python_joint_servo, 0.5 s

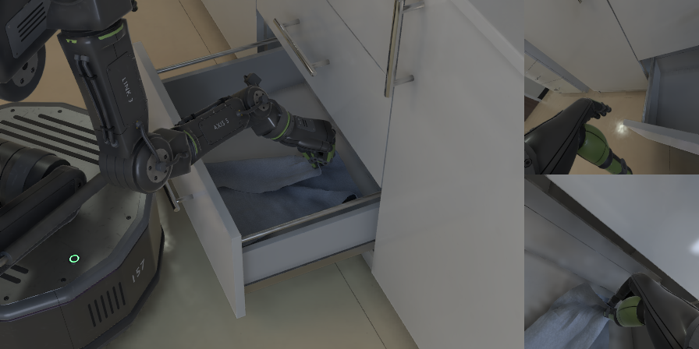R joints -12 13 10 84 -30 -48 67, 346 -464 193, 7 -15 -99, 55 -82 17, 0, tips 15 40 125, 16 52 126, 6 44 64, -10 41 57, -21 41 52. L joints 15 3 -57 114 -17 -98 53, 358 -34 394, 0 0 -100, -100 0 0, 96, tips 15 12 123, 21 -106 124, 4 -106 125, -13 -107 122, -28 -104 102. Torso joints 14. Camera -762 -859 1420, 62 29 -73, 41 -91 -2
right.servo_j([-0.215, 0.231, 0.176, 1.463, -0.518, -0.838, 1.178])
right.gripper.move(0.000)
right.move_thumb(0.015, 0.040, 0.125)
right.move_index(0.016, 0.052, 0.126)
right.move_middle(0.006, 0.044, 0.064)
right.move_ring(-0.010, 0.041, 0.057)
right.move_little(-0.021, 0.041, 0.052)
left.servo_j([0.256, 0.053, -1.000, 1.982, -0.301, -1.714, 0.926])
left.gripper.move(0.096)
left.move_thumb(0.015, 0.012, 0.123)
left.move_index(0.021, -0.106, 0.124)
left.move_middle(0.004, -0.106, 0.125)
left.move_ring(-0.013, -0.107, 0.122)
left.move_little(-0.028, -0.104, 0.102)
torso.move(0.014)

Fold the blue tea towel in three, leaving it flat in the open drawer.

right.servo_j([-0.193, 0.270, 0.154, 1.381, -0.588, -0.666, 1.200])
right.move_thumb(0.017, 0.062, 0.117)
right.move_index(0.020, 0.031, 0.117)
right.move_middle(0.006, 0.045, 0.063)
right.move_ring(-0.010, 0.042, 0.056)
right.move_little(-0.021, 0.042, 0.051)
